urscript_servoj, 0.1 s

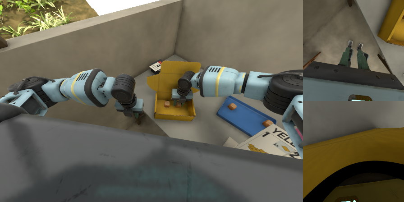R joints 101 18 -115 79 90 -64 57, 509 -102 33, -1 -1 -100, 8 -100 1, 35. L joints 81 40 -80 127 71 -96 88, 342 139 123, 0 0 -100, 6 -100 0, 24. Torso joints 479. Base. Camera 133 11 588, 55 9 -83, 16 -99 0
servoj([1.7714, 0.3170, -2.0040, 1.3874, 1.5776, -1.1148, 1.0025]) # right
rq_move(175) # right
servoj([1.4221, 0.6950, -1.4022, 2.2216, 1.2341, -1.6725, 1.5425]) # left
rq_move(199) # left
set_torso([0.479])
set_base([0.000, 0.000, 0.0000])

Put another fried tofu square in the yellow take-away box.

servoj([1.7483, 0.3130, -2.0073, 1.3702, 1.5648, -1.1013, 0.9972]) # right
servoj([1.4208, 0.6950, -1.4029, 2.2201, 1.2336, -1.6715, 1.5415]) # left
set_base([0.000, 0.000, 0.0003])
